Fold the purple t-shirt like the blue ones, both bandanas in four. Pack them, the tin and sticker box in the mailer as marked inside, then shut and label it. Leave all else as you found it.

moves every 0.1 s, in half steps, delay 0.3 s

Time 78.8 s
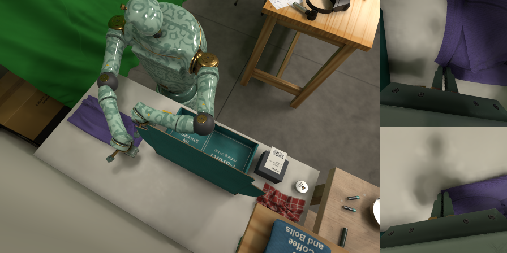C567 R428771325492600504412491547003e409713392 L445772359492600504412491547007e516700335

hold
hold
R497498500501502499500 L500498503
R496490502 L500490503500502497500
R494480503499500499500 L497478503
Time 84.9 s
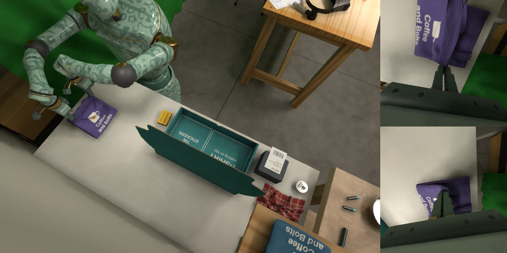C567 R359746362510599494412511547002e325702429 L376746396511599495412512547006e439676376

R482528513496500493500 L482526510497500494500
R482530510497500494500 L483528509496500496500
R485530510497500494500 L483532512496500496500
R486532509497500494500 L485532510497500494500
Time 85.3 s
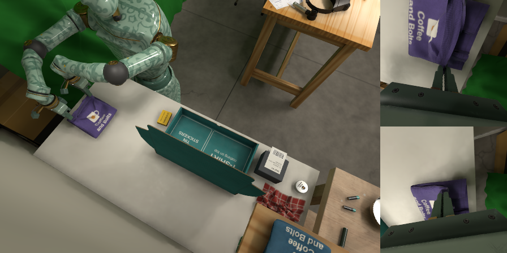C567 R354752365516598491413518547002e318709435 L371752399516598492413518546006e430679380

R486534509497500494500 L486532509497500494500
R489532509497500494500 L489532509498500496500
R490528507 L492530506497500497500
R493522504499500499500 L494524506e487522505
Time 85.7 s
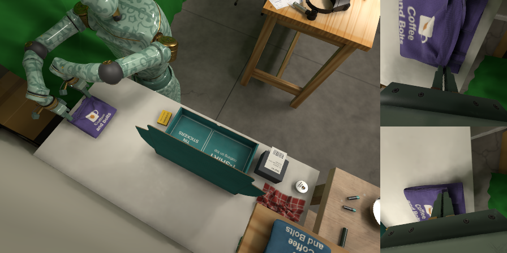C567 R351759367520597489414523546002e313715439 L367759401520597489414523546006e423684384

R496516504499500499500 L496516504499500499500e493526499
R499508501 L499508501e496516499
hold
hold
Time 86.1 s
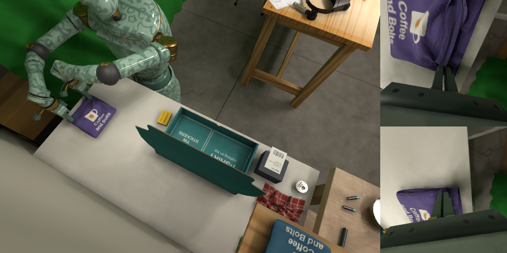C567 R349765368522597488415525546002e311721442 L365765402523597488415526545006e418690386

hold
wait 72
R500500500501500501510 L500500503501502501503
R499500501501500501512 L500500503502502504509
R500498503502500504500 L499498501503500506500
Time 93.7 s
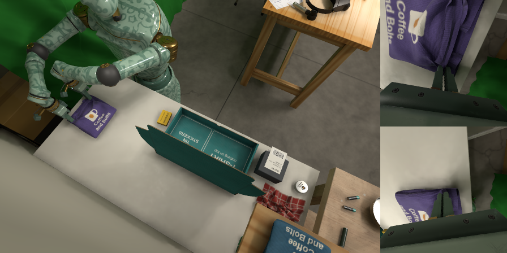C567 R349766368522597488415526546002e311721442 L365766402523597488415526545006e418691386

R500498503502502504508 L499498501502500504507
R500498500502502504500 L499498501502500504500
R499498501502500504500 L499500501503500506500
R496500504503500506500 L496502502504500507500
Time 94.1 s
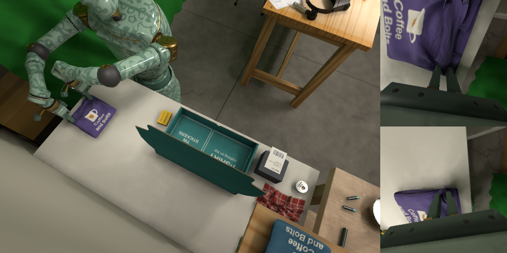C567 R348766368520597489414523546023e312720442 L365766402520597489414523546022e420691385

R492502506506500508500 L492502506506500508500
R486504509509500514500 L485504507507500515500
R482504513510500518500 L480504509510500518500
R479502513507500515500 L479502513509500514500
